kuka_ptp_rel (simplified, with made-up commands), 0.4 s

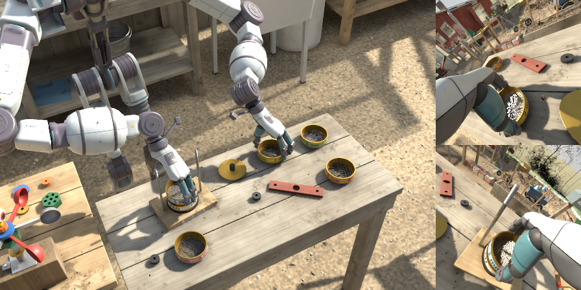R joints 78 39 -96 113 27 -73 87, 620 -48 869, -1 0 -100, 100 0 -1, 95, tips 22 0 153, 34 116 155, 9 116 154. L joints 29 51 -39 111 14 -76 72, 610 347 813, 0 1 -100, -89 -46 -1, 94, tips 22 -2 154, 34 -116 155, 9 -117 154. Torso joints 547. Base. Camera 1568 -449 2088, -61 36 -71, 55 83 -5

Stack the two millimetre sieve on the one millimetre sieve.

R: PTP_REL {A1 -0.27, A2 -0.27, A3 -0.57, A4 -0.72, A5 -0.58, A6 0.66, A7 0.39}
R: GRIP(80.4)
R: SET_thumb({thumb_x 1.0, thumb_y -1.9, thumb_z 0.0})
R: SET_index({index_x -1.0, index_y 0.9, index_z 0.0})
L: PTP_REL {A1 0.08, A2 -0.03, A3 0.01, A4 -0.04, A5 0.03, A6 -0.02, A7 -0.05}
L: GRIP(79.4)
